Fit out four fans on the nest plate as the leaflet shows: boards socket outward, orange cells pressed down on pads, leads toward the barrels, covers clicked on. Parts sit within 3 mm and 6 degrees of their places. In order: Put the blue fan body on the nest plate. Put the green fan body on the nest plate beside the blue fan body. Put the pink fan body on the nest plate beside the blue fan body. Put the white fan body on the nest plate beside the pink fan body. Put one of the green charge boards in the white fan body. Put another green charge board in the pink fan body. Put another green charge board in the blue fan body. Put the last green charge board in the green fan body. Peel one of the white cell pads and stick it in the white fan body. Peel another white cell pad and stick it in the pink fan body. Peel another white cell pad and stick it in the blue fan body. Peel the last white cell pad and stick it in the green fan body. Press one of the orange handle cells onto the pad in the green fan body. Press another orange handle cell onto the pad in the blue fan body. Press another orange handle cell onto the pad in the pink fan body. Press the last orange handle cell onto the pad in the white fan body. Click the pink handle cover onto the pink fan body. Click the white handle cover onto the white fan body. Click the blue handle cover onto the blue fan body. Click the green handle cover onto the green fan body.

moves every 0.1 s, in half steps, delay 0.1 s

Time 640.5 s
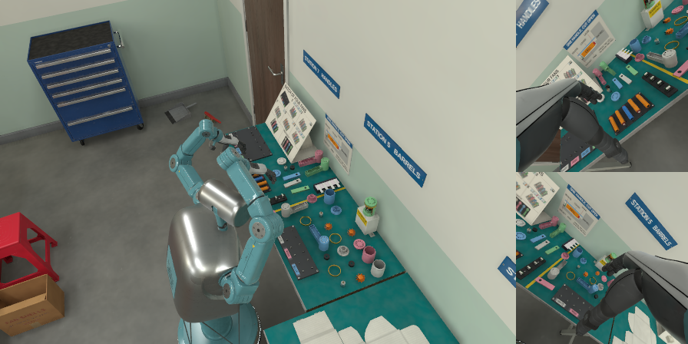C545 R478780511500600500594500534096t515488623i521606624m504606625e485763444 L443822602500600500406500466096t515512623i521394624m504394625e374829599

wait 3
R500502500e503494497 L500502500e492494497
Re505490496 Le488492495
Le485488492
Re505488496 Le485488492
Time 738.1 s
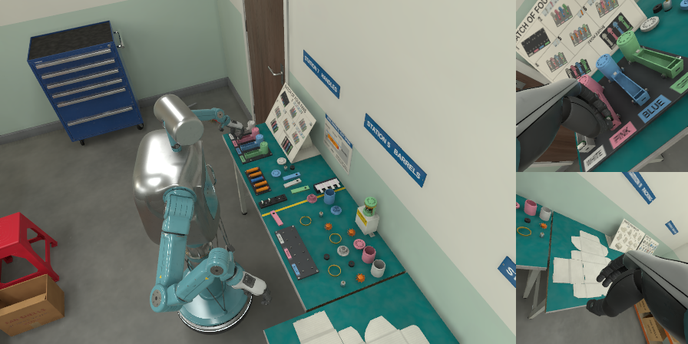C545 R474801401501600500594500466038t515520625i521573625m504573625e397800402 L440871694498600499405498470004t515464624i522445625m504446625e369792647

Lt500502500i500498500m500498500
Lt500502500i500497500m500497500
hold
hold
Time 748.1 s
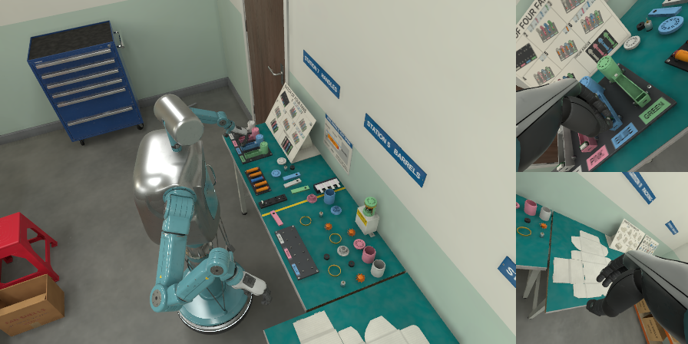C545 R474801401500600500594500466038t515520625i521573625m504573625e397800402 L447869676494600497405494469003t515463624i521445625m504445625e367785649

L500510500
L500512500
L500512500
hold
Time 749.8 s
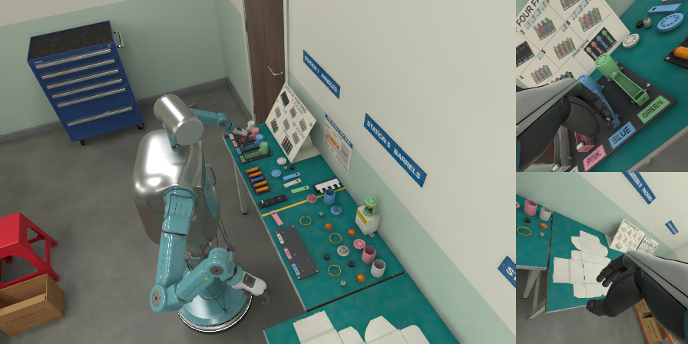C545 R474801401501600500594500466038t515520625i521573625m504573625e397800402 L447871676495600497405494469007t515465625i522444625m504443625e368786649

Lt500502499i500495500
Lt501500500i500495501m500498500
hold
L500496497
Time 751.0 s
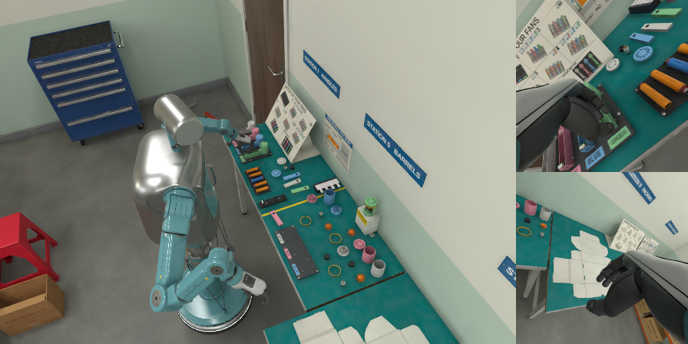C545 R474801401501600500594500466038t515520625i521573625m504573625e397800402 L454865650495600498405495469018t515470624i521436626m504437625e363794643

L526496390
L529496390
L529496390500500497500
L528498391
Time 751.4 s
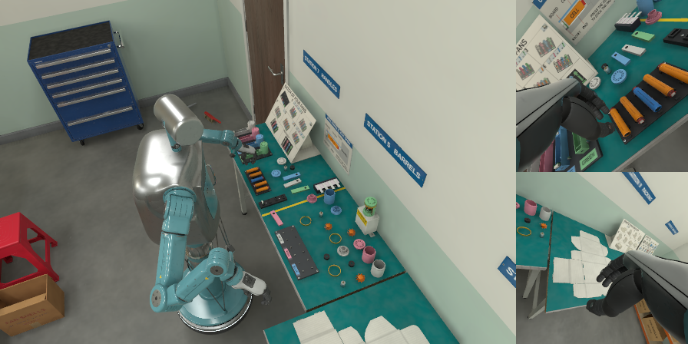C545 R474801401501600500594500466038t515520625i521573625m504573625e397800402 L460864627497600498405496469018t515470624i521436626m504437625e366807636

L528498391
L528496391502502499500
L526496390
L526498390
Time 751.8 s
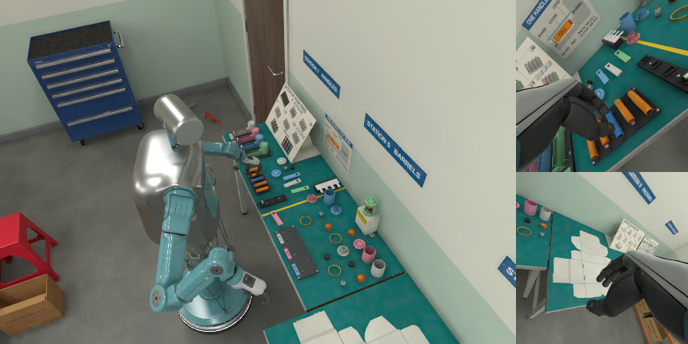C545 R474801401500600500594500466038t515520625i521573625m504573625e397800402 L467863601498600500405498469018t515470624i521436626m504437625e377823620

L529498390499500498500
L528498391500500497500
L527496394
L522496407e543522436
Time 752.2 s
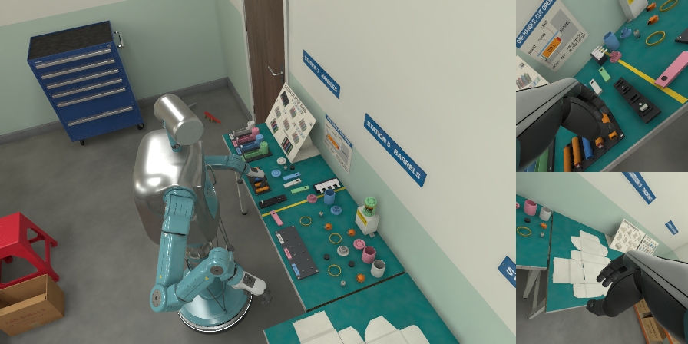C545 R474801401501600500594500466038t515520625i521573625m504573625e397800402 L473862578499600500405500469018t515470624i521436626m504437625e387832603

L516498433499502498500
L511500461
L504500483
L500500494
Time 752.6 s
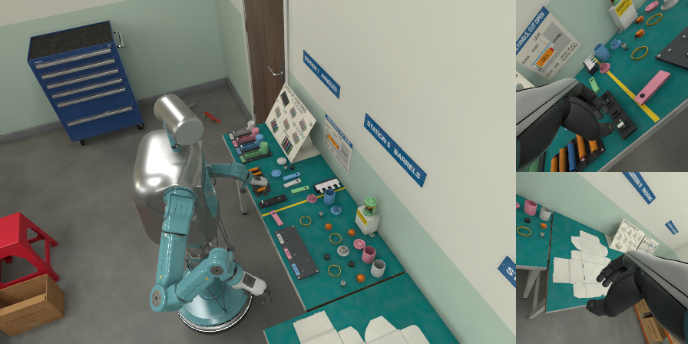C545 R474801401501600500594500466038t515520625i521573625m504573625e397800402 L476862568500600500405500470018t515470624i521436626m504437625e391834596

hold
hold
L500522500500498500500
L502542499
L502546499
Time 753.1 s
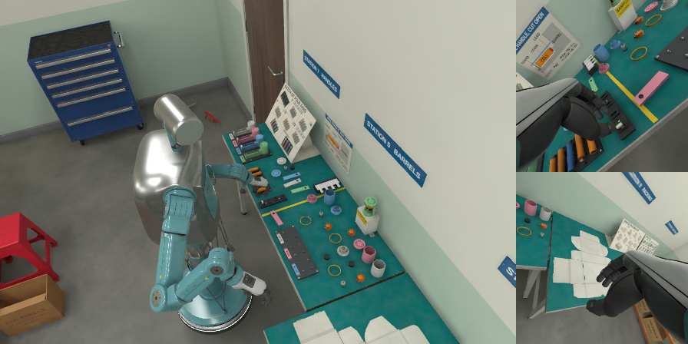C545 R474801401501600500594500466038t515520625i521573625m504573625e397800402 L476864568500600500405500469018t515470624i521436626m504437625e391834596

L500540500
L500532500
L500526500
L500516500
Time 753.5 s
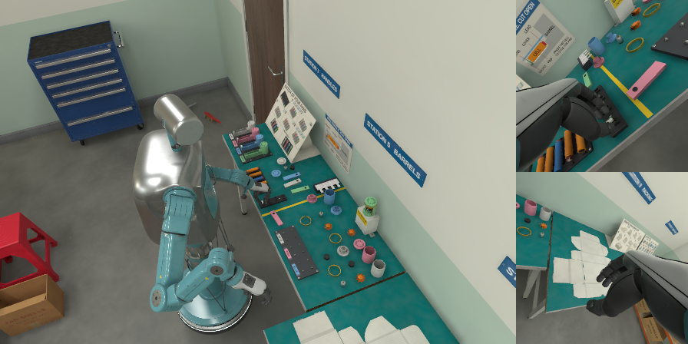C545 R474801401501600500594500466038t515520625i521573625m504573625e397800402 L476873567500600500405500469018t515470624i521436626m504437625e389834596

hold
hold
Lt500497500i500503500m500503500
Lt500495500i500506500m500505500
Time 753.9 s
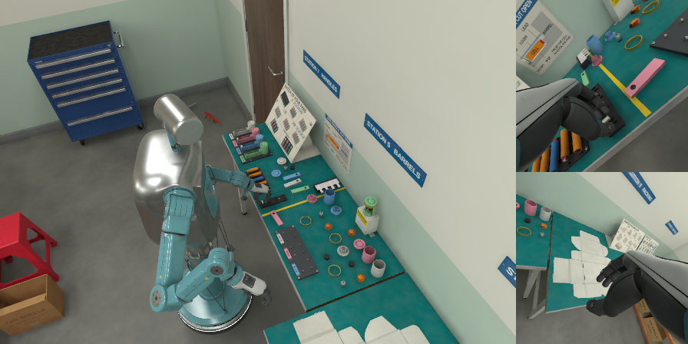C545 R474801401501600500594500466038t515520625i521573625m504573625e397800402 L476874567500600500405500469018t515470624i521436626m504437625e389834596

Lt500495500
Lt500495500i500506500m500505500
Lt500496500i500506500m500505500
Lt500496500i500506500m500505500
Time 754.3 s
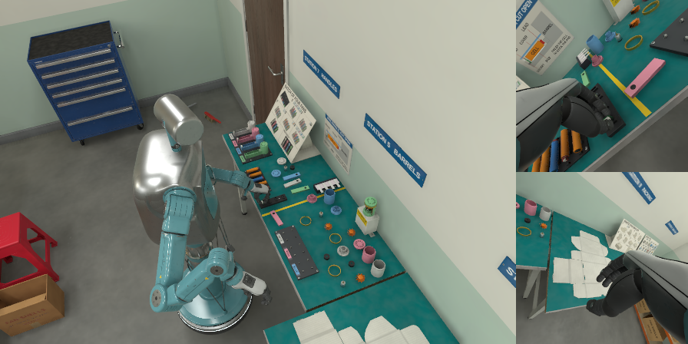C545 R474801401501600500594500466038t515520625i521573625m504573625e397800402 L476874567500600500405500469005t515464625i521444626m504444625e389834596

Lt500499500i500502499m500501500
Lt500495498i500504498m500501499
Lt501491496i500506497m501502498
Lt501488496i499508497m501503498
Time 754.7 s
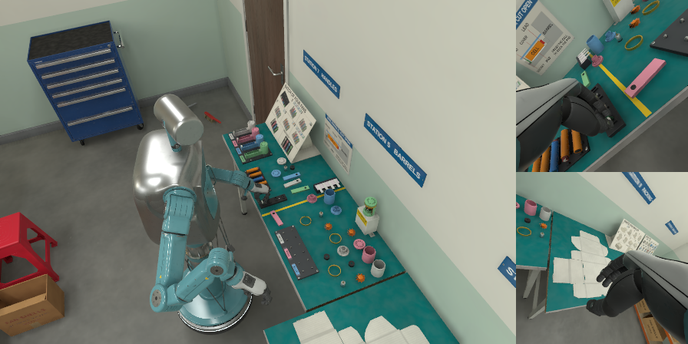C545 R474801401501600500594500466038t515520625i521573625m504573625e397800402 L476874567500600500405500469003t515463624i521445626m504444625e389834596

hold
Lt501490497
hold
hold
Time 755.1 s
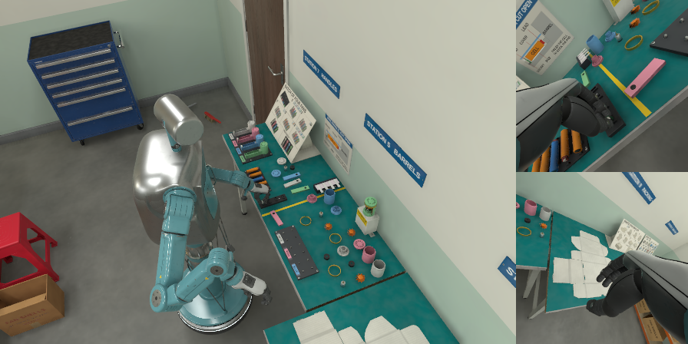C545 R474801401501600500594500466038t515520625i521573625m504573625e397800402 L476874567500600500405500469003t515462624i521445626m505444625e389834596

L500486500
L498470504
L494460521
L488460547
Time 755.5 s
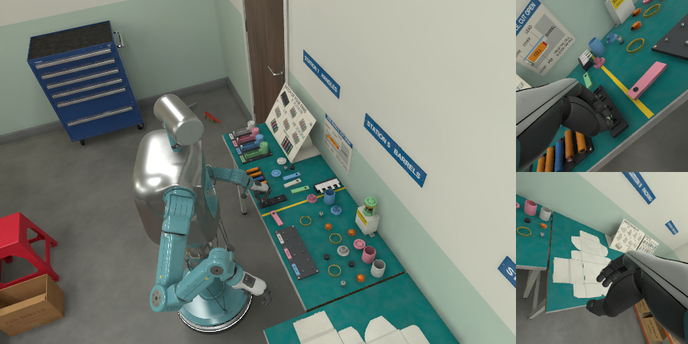C545 R474801401501600500594500466038t515520625i521573625m504573625e397800402 L476870568500600500405500469003t515462624i521445626m505444625e389834596

L482470577e479484561
L476480598e467474578
L474488607e459464584
L472494609e454456582
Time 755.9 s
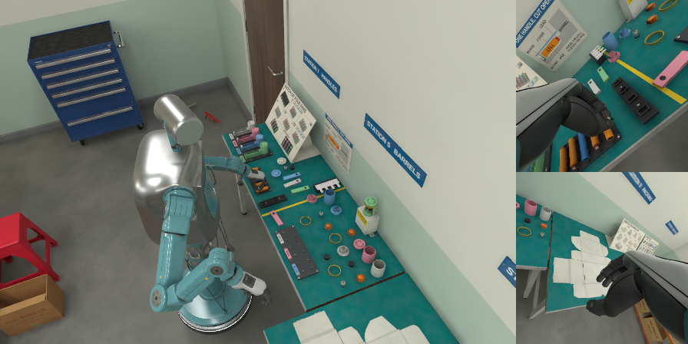C545 R474801401501600500594500466038t515520625i521573625m504573625e397800402 L471864585500600500405500469003t515462624i521445626m505444625e384830608

L475498609500498500500e455450579
L475500609
L474498610
L472498609
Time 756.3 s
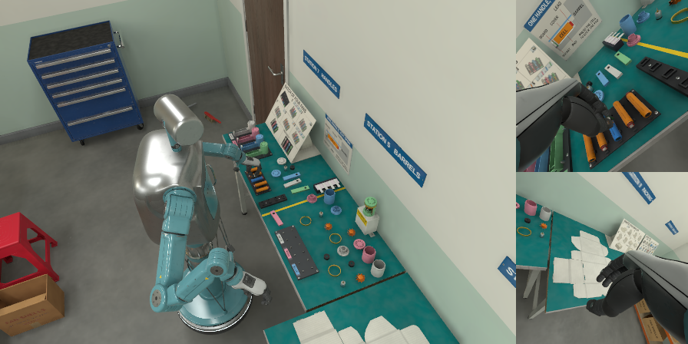C545 R474801401501600500594500466038t515520625i521573625m504573625e397800402 L466864609500600499405500468003t515462624i521445626m505444625e374820625

L472500609
L474500607
L474500610
L474500610503498500500
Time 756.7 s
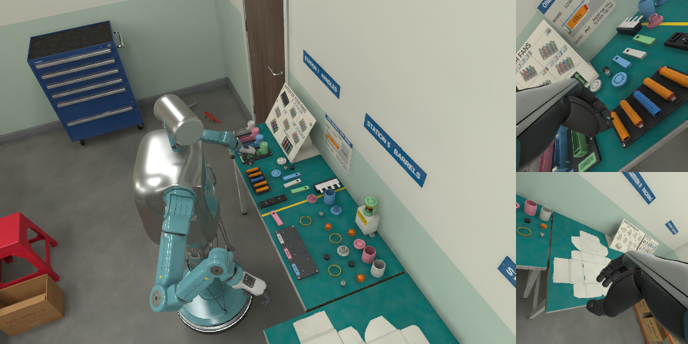C545 R474801401501600500594500466038t515520625i521573625m504573625e397800402 L460864632500600499405500469003t515462624i521445626m505444625e366805636

L474504607
L474508602
L482516577
L489520549
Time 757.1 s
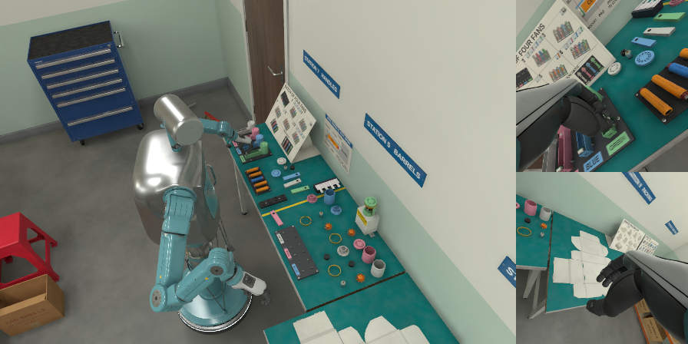C545 R474801401501600500594500466038t515520625i521573625m504573625e397800402 L454865654500600500405500468003t515462624i521445626m505444625e362793643

L494514524
L497506505
Le501494504
hold
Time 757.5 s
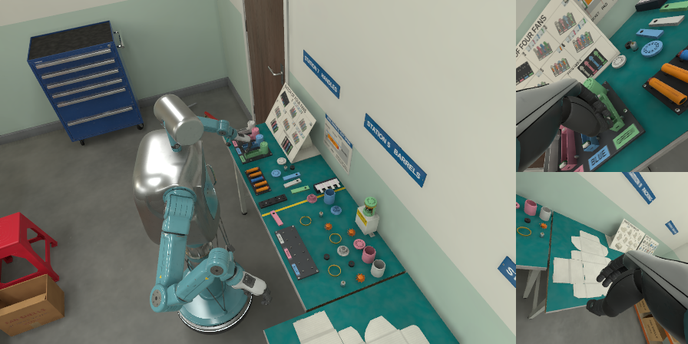C545 R474801401501600500594500466038t515520625i521573625m504573625e397800402 L453867658500600500405500468003t515462624i521445626m505444625e363791645

hold
hold
L501504502496502501500
L501506502493502504500
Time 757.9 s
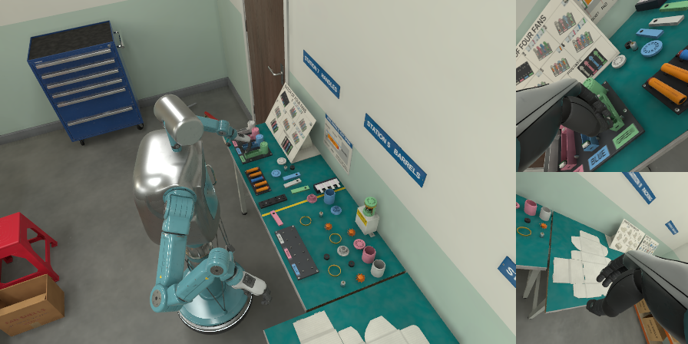C545 R474801401501600500594500466038t515520625i521573625m504573625e397800402 L453868658500600499405500468003t515462624i521445626m505444625e364789646

L501508502
L503510500
L500510500
L500510500
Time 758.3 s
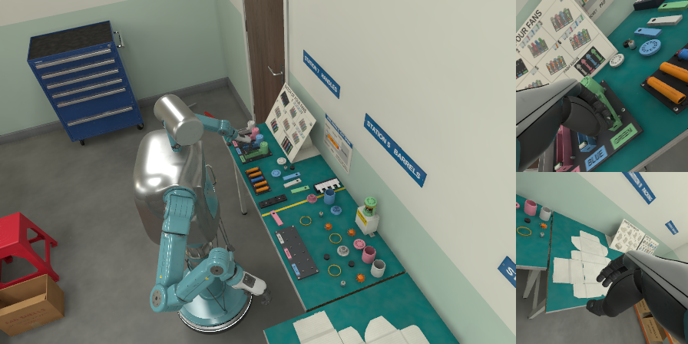C545 R474801401501600500594500466038t515520625i521573625m504573625e397800402 L453869658499600497405498469003t515462624i521445626m505444625e366789648

L500512500
L500512500
hold
L499500498
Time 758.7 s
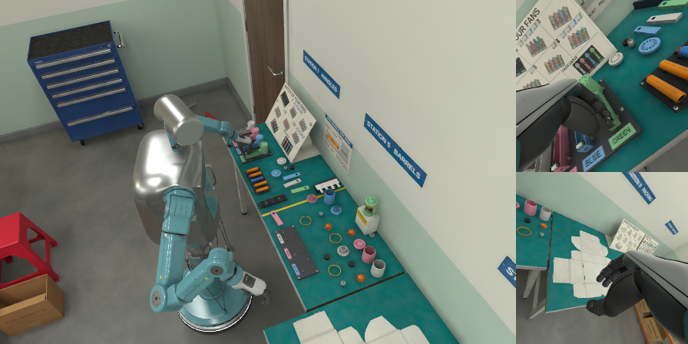C545 R474801401501600500594500466038t515520625i521573625m504573625e397800402 L453871658499600497405498469003t515463624i521446625m505445625e366790647

hold
hold
L498500501
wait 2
Lt501494498i500504498m500502499
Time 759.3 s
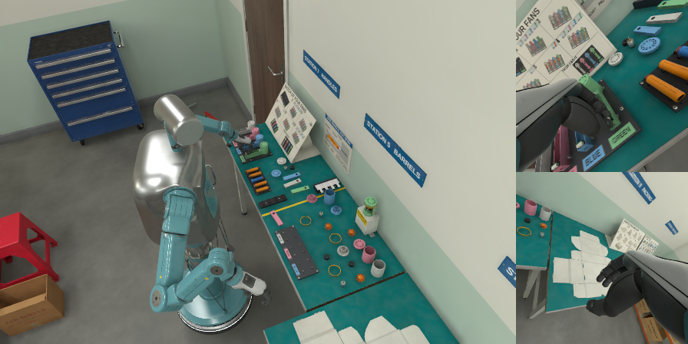C545 R474801401501600500594500466038t515520625i521573625m504573625e397800402 L453871658499600497405498469003t515463624i521445625m505445625e366790647

Lt500499500i500501500m500501500
Lt500501500i500499500m500499500
Lt500501500i500499500m500498500
Lt500502500i500498500m500497500
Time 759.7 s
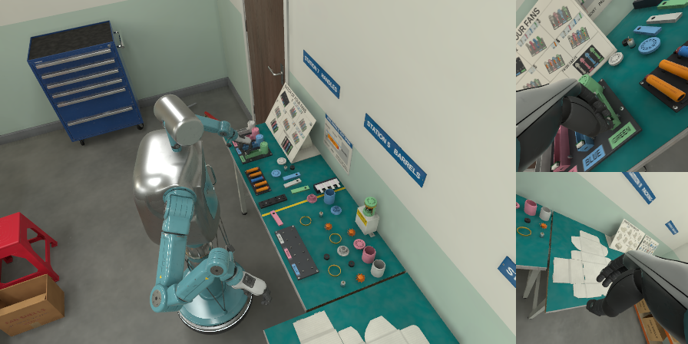C545 R474801401501600500594500466038t515520625i521573625m504573625e397800402 L453871658499600497405498469005t515464624i521445626m505444625e366790647

Lt500502500i500497500m500497500
Lt500503500i500495500m500497500
Lt500502500
Li499496500
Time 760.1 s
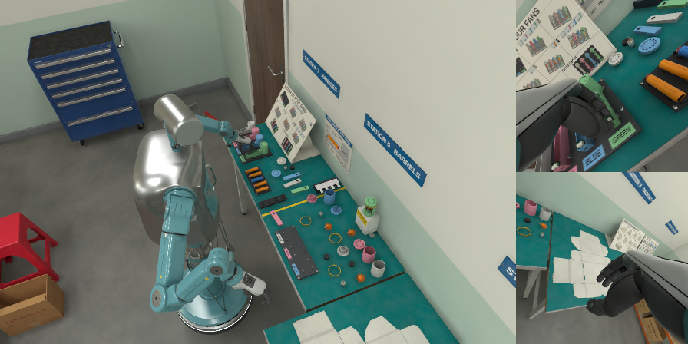C545 R474801401501600500594500466038t515520625i521573625m504573625e397800402 L453871658499600497405498469011t515467624i521441625m504440625e366790647

hold
L500496500
L500488500i500498500
L500472500i501500500m500499500
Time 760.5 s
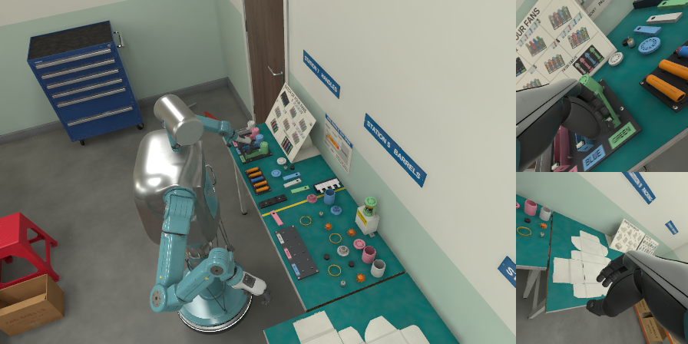C545 R474801401501600500594500466038t515520625i521573625m504573625e397800402 L453870658499600497405498468013t515467624i520438625m504440625e366789647

L500452500
L500438500i501501500e482484497
L502428499e475500487
L500432500e477512483
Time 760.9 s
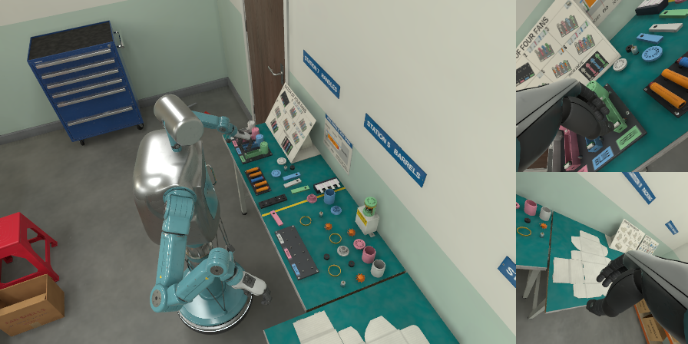C545 R474801401501600500594500466038t515520625i521573625m504573625e397800402 L453859658499600497405498468014t515467624i521438625m504439625e362786647

L500450500e487512488
L500470500e493508492
hold
hold
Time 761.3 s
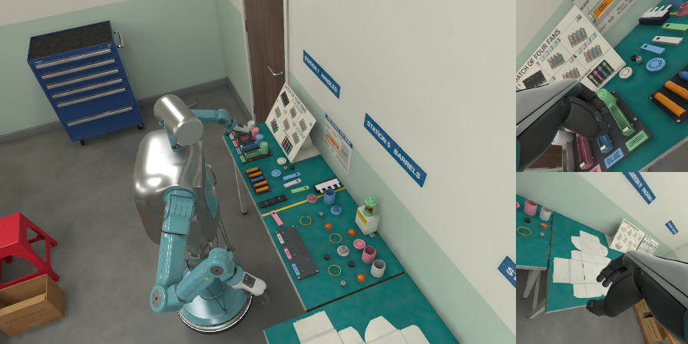C545 R474801401501600500594500466038t515520625i521573625m504573625e397801402 L453850658499600497405498468014t515467624i521438625m504439625e360788645

hold
B500502497
L500500500 B501509487
B504520472
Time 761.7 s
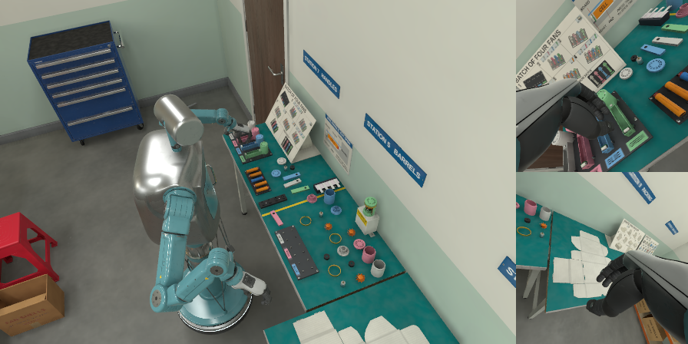C545 R473801400501600500594500465038t515520625i521573625m504573625e395800404 L454850658499600497405498469014t515467624i521438625m504439625e362788647

B506532457
B508541445
B509546437
B510547434
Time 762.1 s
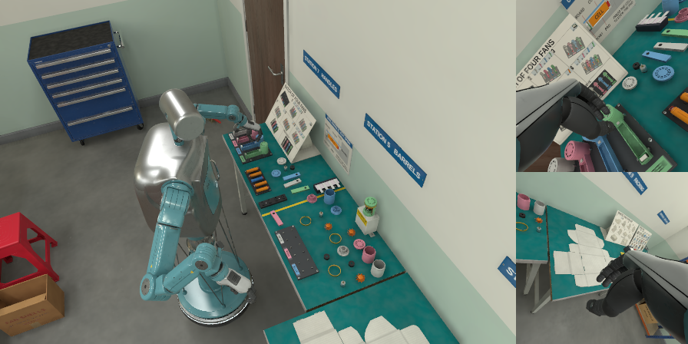C545 R456801405501600500588499452038t515520625i521573625m504573625e378801422 L475850663498600497401498483014t515467624i521438625m504439625e384788667

B509546436
B508542441
B507535451
B505525464
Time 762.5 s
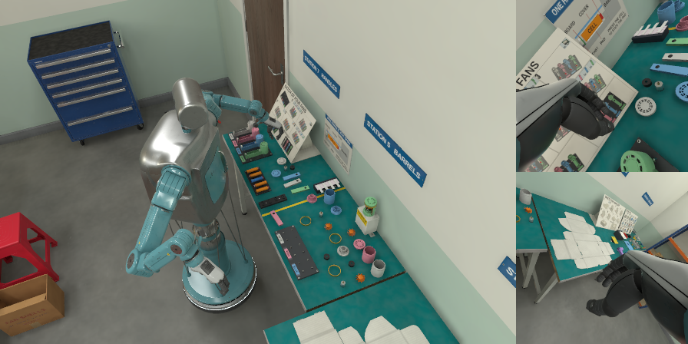C545 R437801414501600500578499438038t515520625i521573625m504573625e365801440 L500850665498600498400498500014t515467624i521438625m504439625e407788682

B503514480
hold
hold
hold
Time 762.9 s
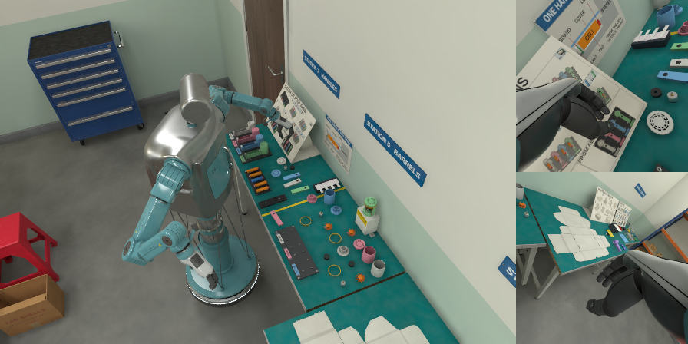C545 R430801418501600500574499432038t515520625i521573625m504573625e360801449 L511850664497600498400498508014t515467624i521438625m504439625e419788687

hold
hold
hold
hold
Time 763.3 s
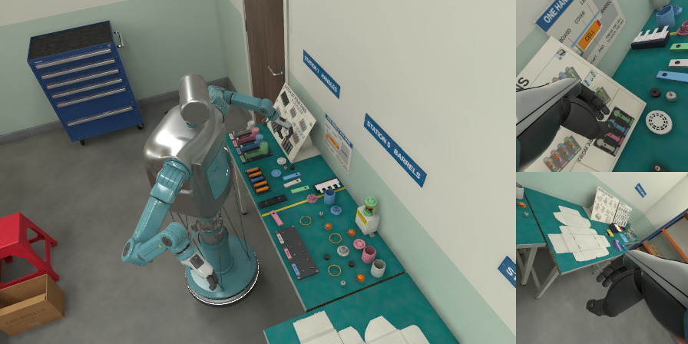C545 R430801418501600500574500433038t515520625i521573625m504573625e360800449 L510850664498600498400498508014t515467624i521438625m504439625e419788687

hold
Lt500504501i500495502m500502498
Lt500517502i499481503m500513487
Lt500532502i496466501m501520468
Lt500538498i495464497m502515458
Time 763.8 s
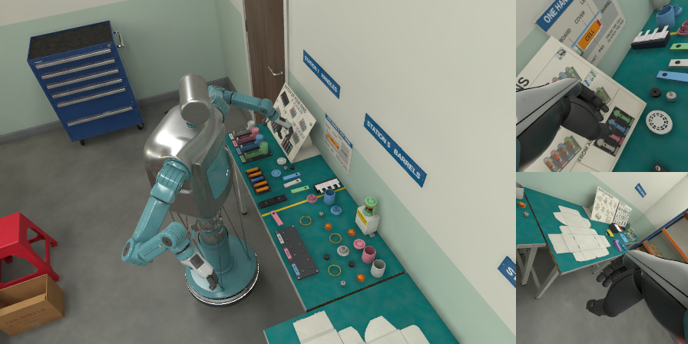C545 R430801418501600500574500432038t515520625i521573625m504573625e360800449 L511850664498600498400498508025t515477626i521426628m504447617e419788687

Lt500529496i495475495m501503466
Lm501498481
Lm500499493
Li500497499m500500497
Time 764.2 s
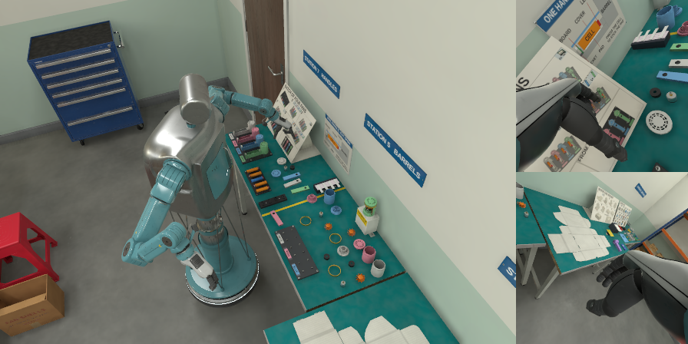C545 R430801418501600500574500432038t515520625i521573625m504573625e360800449 L511850664498600498400498508069t515511623i515397625m506456576e419788687

hold
L500500497t500494501i500503501
L504506480500498500500t500488501i500510501
L510510457500494500500t501486500i500512501
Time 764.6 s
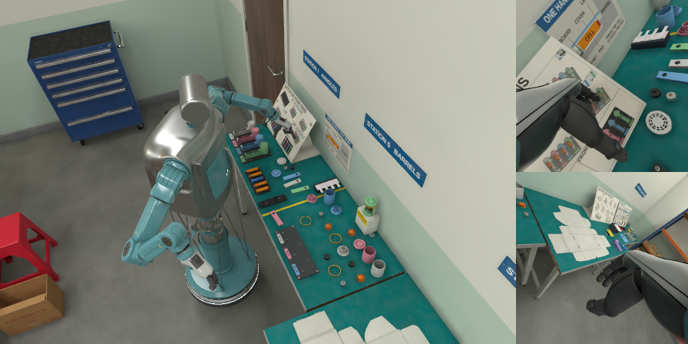C545 R430801418501600500574500432038t515520625i521573625m504573625e360800449 L511850662498600498400498507063t515506624i515401626m506456574e420789687

L518516432500490500500t500487495i500511497
L523522411502488499500t500488489i500510490
L530524403502486499500t500488484i500512483
L532522403500484497500t501490487i501511485
